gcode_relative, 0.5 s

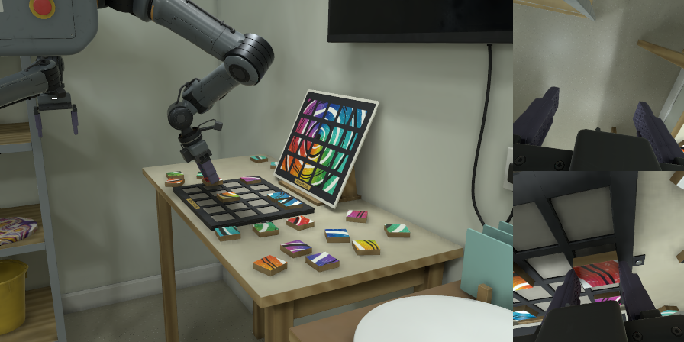R 150 -478 848, 0 -41 -91, 100 0 0, 49. L 457 -78 967, 0 0 -100, 0 -100 0, 94. Base. Camera -1185 -16 1246, 88 -40 -26, -42 -91 -1

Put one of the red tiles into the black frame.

T1 G91 G1 X-0.2 Y-0.6 Z-13.8 A0.0 B0.0 C0.0 S43.9
